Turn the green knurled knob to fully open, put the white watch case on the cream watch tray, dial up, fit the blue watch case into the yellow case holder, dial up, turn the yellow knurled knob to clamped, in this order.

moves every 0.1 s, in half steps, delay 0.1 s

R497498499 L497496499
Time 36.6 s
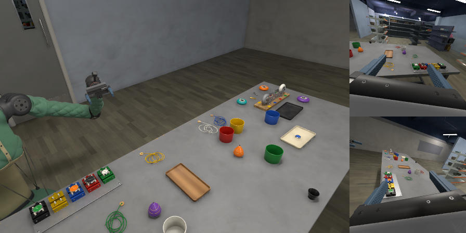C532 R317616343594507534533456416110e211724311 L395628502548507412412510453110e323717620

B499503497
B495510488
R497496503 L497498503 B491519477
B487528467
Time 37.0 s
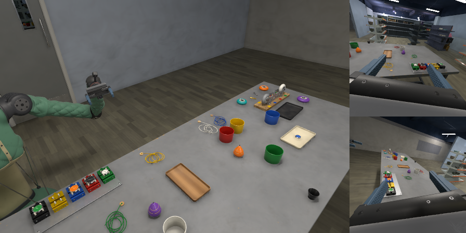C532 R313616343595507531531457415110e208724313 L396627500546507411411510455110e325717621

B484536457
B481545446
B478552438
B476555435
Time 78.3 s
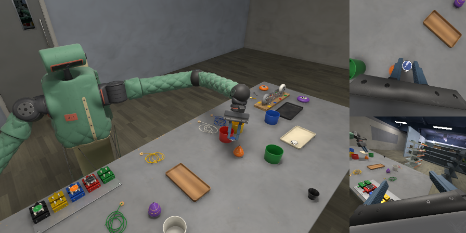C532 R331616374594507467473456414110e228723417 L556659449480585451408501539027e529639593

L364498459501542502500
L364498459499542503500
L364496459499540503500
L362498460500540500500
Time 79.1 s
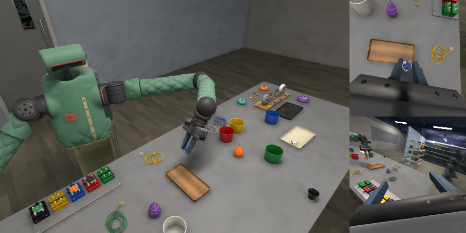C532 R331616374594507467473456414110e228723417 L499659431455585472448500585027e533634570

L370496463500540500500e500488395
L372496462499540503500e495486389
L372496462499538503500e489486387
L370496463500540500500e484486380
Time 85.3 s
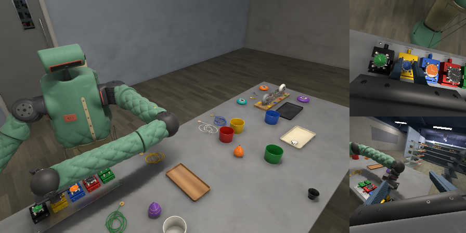C532 R330616374594507467473457414110e228723416 L369679390466585541576499565027e482634452

L502504504
L502502504
hold
hold
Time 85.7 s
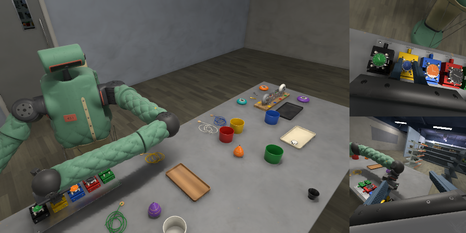C532 R330616374594507467473457414110e228723416 L369680391466585540576500565027e483635453

L501496502500500500510
hold
hold
hold
hold
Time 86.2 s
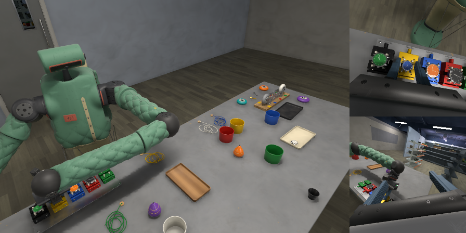C532 R330616374594507467473457414110e228723416 L369680390466585540576500565037e483635452

hold
L499490503
L499476503
L500466504501492502500
L498464505500478504500e511486510
L494472507500460504500
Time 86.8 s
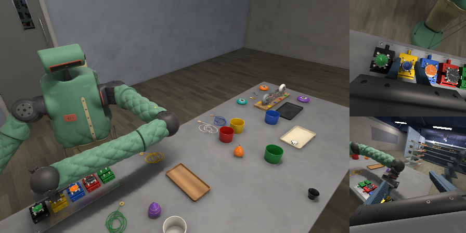C532 R330616374594507467473457414110e228723416 L369677390465585540575500566037e483633453

L492484506501444506500
L490494507500432509500
L492498506500424509500e550490550
L491498504500418509500e543474549
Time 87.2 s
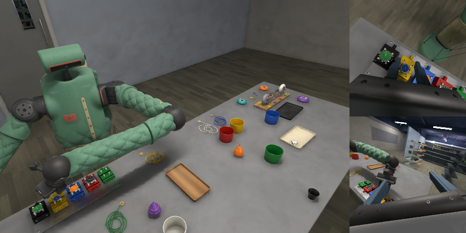C532 R330616374594507467473457414110e228723416 L367673391448583522542503591037e492630461

L491498504500418509500e535462546
L493498505500424509500e523452538
L497498503499432507500e511438530
L497498503497436508500
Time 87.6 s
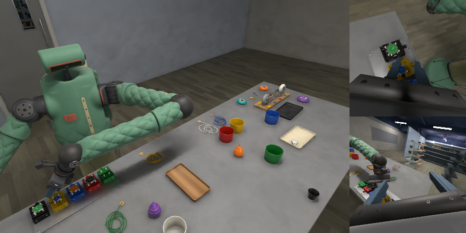C532 R330616374594507467473457414110e228723417 L365673392440579488484503599037e500621472

L497498503496442506500
L500496504498448505500
L500498504499448503500e488484492
L500500504499446503500e498548477
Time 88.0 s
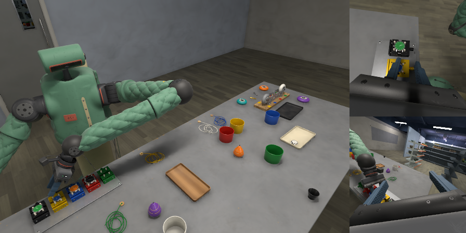C532 R330616374594507467473457414110e228723417 L364673392447577464447503585037e499604476

L500500504495440504500e501598462
L500498504493432503500e485586452
L498498505493426503500
L497498508493420503500
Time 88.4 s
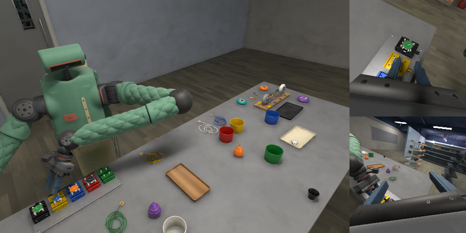C532 R330616374594507467473457414110e228723416 L364674393465574443416503555037e498617470

L496498511492418501500e418494423
L499500512491418500500e404474422
L501500513491420500500e393464427
L500502515493422499500e394468433
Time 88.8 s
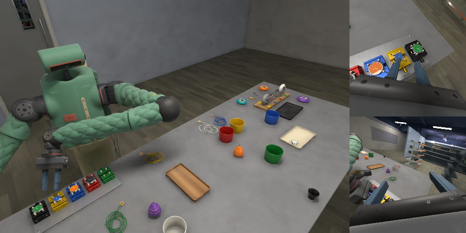C532 R330616374594507467473457414110e228723417 L363674394508570429400502491037e481615455

L499506518495432498500e392444449
L498512516495440498500e395416465
L499524513497460499500e417432480
L502536510499478498500e442462486
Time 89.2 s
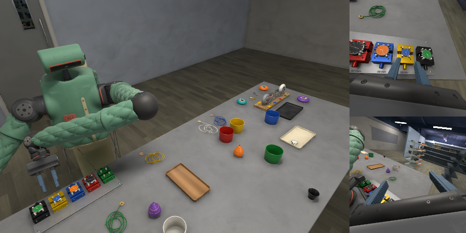C532 R330616374594507467473457414110e228723416 L363676397542566438418500443037e459602444

L504532505500490500500e464478492
L503518503e479484496
L501506502
hold
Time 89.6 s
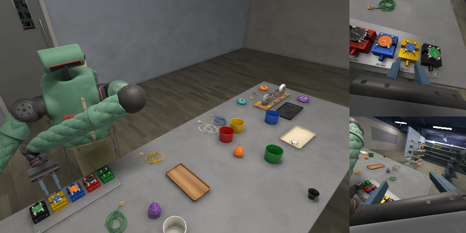C532 R330616374594507467473457414110e228723416 L363683397549565442424500435037e450595443

hold
L502496504500500500479
L505498507
L506500508
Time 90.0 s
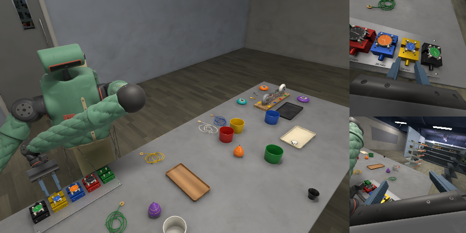C532 R330616374594507467473457414110e228723416 L363683397549566442424500435033e450594443

L505504507
L504508505
L504510505
L502510504
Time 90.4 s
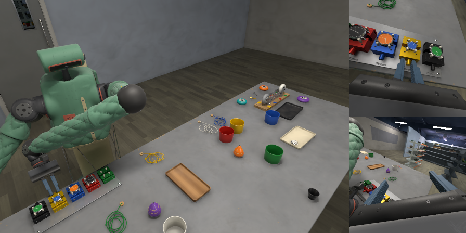C532 R330616374594507467473457414110e228723416 L364684398548566442424499435017e451595443

L496506500
L490500493
L490492493
L495488498
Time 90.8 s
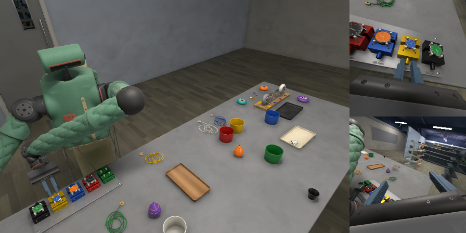C532 R330616374594507467473457414110e228723416 L363686397549566443424500435017e449596442

L497484499
L498484501
L504486505
L511492510
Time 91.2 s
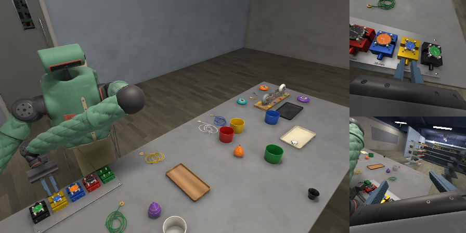C532 R330616374594507467473457414110e228723416 L363684397549566443424500435017e449595442

L509502511e505502502
L505508507
L504510505
L503510503
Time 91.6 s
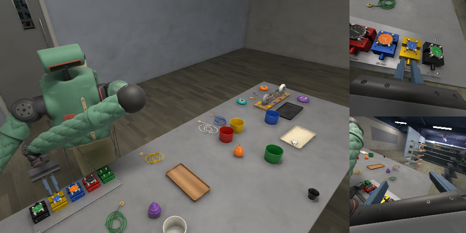C532 R330616374594507467473457414110e228723416 L363684398549566442424499435017e450595443

L497506497
L490500493
L489492494
L495488498
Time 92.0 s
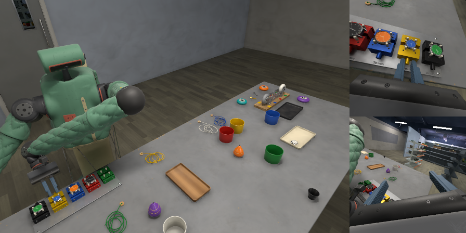C532 R330616374594507467473457414110e228723416 L363686397549566443424500435017e449596442

L496484500
L498482501
L505488507
L509494511
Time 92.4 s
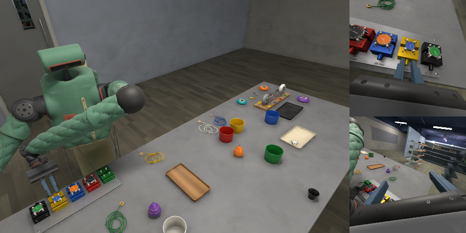C532 R330616374594507467473457414110e228723416 L363683397549566443424500435016e449595442

L509502511
L507506506
L504510505
L503510503
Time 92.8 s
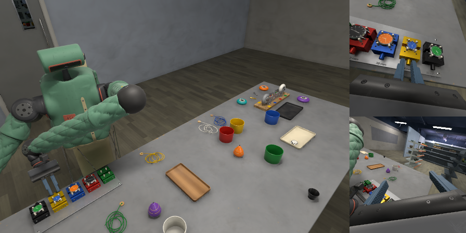C532 R330616374594507467473457414110e228723416 L363684398548566442424499435017e451595443

L497506497
L490500491
L490492493
L495486498
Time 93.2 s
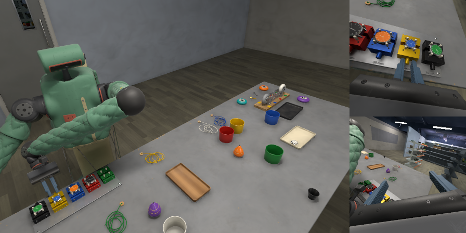C532 R330616374594507467473457414110e228723416 L363686397549566443424500435018e449597442

L497482499e496492502
L498484501
L504488505
L511494510
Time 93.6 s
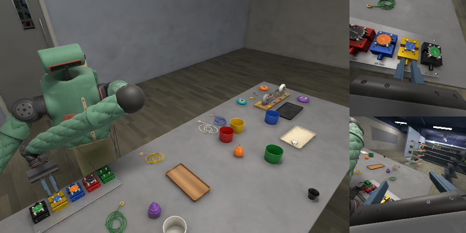C532 R330616374594507467473457414110e228723416 L363683397549566443424500435016e449595442

L511502510
L506508508
L502510505
L502510504
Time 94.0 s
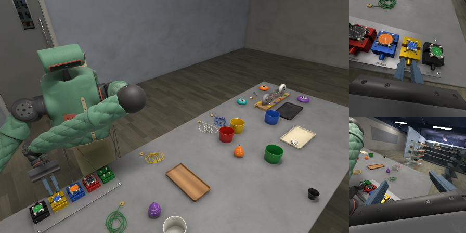C532 R330616374594507467473457414110e228723416 L363684398548566442424499435017e451595443

L497506497
L490500491
L490492493
L496488500
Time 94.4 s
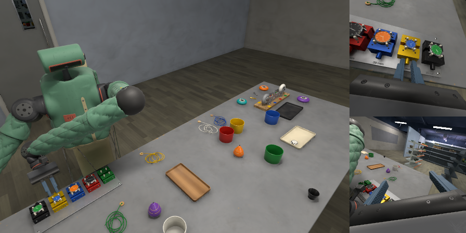C532 R330616374594507467473457414110e228723416 L363686397549566443424500435018e449596442

L496484500
L496484500
L496486500
hold
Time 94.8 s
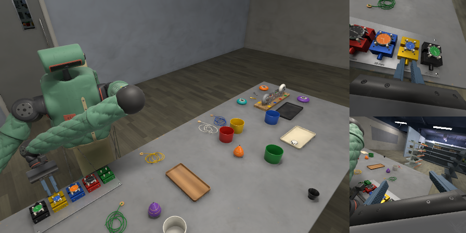C532 R330616374594507467473457414110e228723416 L363684397549566443424500435018e449595442

hold
hold
L504496505
L509498511
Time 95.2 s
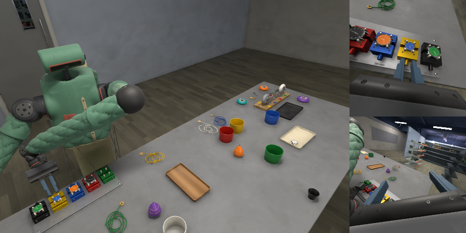C532 R330616374594507467473457414110e228723416 L363683397550566443424501435017e449595442

L509502511
L505508507
L504510505e498508496
L503510503
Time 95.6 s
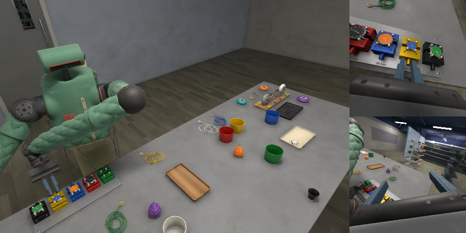C532 R330616374594507467473457414110e228723416 L363685398549566442424499435017e451596443

L497506497
L490500491
L490492493
L496486500
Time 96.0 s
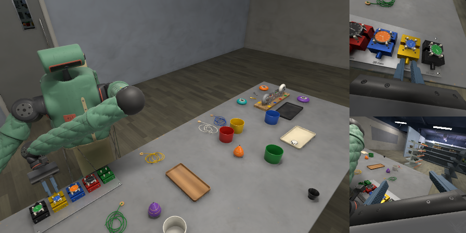C532 R330616374594507467473457414110e228723416 L363686397549566443424500435018e449596442

L496482500
L497484499
L505488507
L511492510
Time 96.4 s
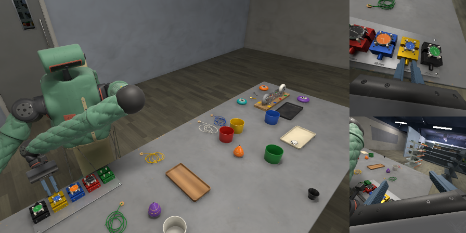C532 R330616374594507467473457414110e228723416 L363683397549566443424500435016e449595442

L511502510
L505508507
L504510505
L502510504
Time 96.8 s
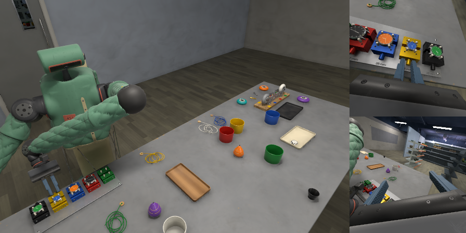C532 R330616374594507467473457414110e228723416 L363685398548566442424499435017e451595443

L497506497
L490500493
L490492493
L495486498e490496498
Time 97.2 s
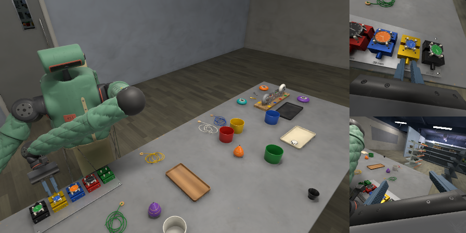C532 R330616374594507467473457414110e228723416 L363686397549566443424500435017e449597442

L496482500
L498484501
L505488507
L509494511
